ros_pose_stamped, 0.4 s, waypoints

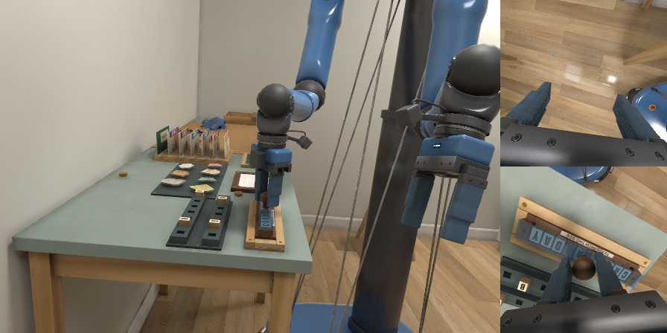R 447 74 70, 0 0 -100, -8 100 0, 37. L 429 460 161, 31 9 -95, -45 -87 -23, 94. Base. Camera 896 736 348, -50 -83 -25, -86 50 7
right_pose: {position: {x: 0.4469, y: 0.0744, z: 0.0701}, orientation: {x: 0.041, y: -0.999, z: 0.000, w: 0.001}}
right_gripper: {position: 0.0368}
left_pose: {position: {x: 0.4291, y: 0.4603, z: 0.1607}, orientation: {x: -0.955, y: 0.246, z: -0.143, w: 0.082}}
left_gripper: {position: 0.0940}
base: {forward: 0.0000, left: 0.0000, turn_left: 0.000}

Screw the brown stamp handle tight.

right_pose: {position: {x: 0.4473, y: 0.0748, z: 0.0695}, orientation: {x: 0.460, y: -0.888, z: 0.000, w: 0.000}}
left_pose: {position: {x: 0.4291, y: 0.4601, z: 0.1608}, orientation: {x: -0.955, y: 0.246, z: -0.143, w: 0.083}}
base: {forward: 0.0001, left: 0.0001, turn_left: 0.000}
